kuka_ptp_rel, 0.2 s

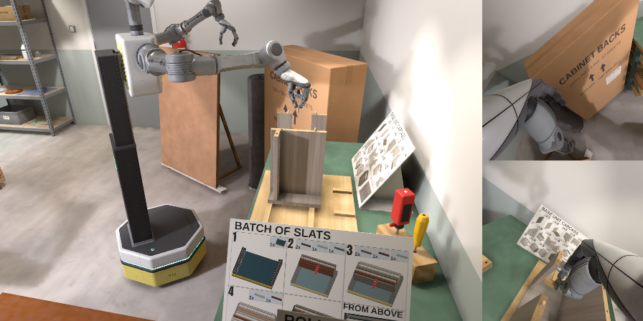R joints 1 95 -2 95 67 -63 52, 542 -734 1078, 1 0 -100, 78 -63 0, 0, tips 17 41 134, 18 60 135, 7 48 70, -11 45 62. L joints 67 65 -34 109 78 -96 44, 650 292 1187, -17 0 -98, -97 16 17, 67, tips 12 -9 134, 25 -93 135, 7 -93 136, -12 -93 132. Torso joints 859. Base. Camera -192 -1860 1509, 35 82 -45, 91 -40 -3

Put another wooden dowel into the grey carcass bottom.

R: PTP_REL {A1 -13.14, A2 -2.26, A3 15.41, A4 -0.97, A5 -0.54, A6 -2.63, A7 -2.14}
R: GRIP(0.1)
R: SET_index({index_x -0.5, index_y 1.1, index_z 0.1})
R: SET_ring({ring_x 0.0, ring_y 0.0, ring_z 1.6})
L: PTP_REL {A1 -0.30, A2 -0.07, A3 -0.11, A4 0.16, A5 -0.26, A6 0.23, A7 0.08}
SET_torso({t1 3.2})
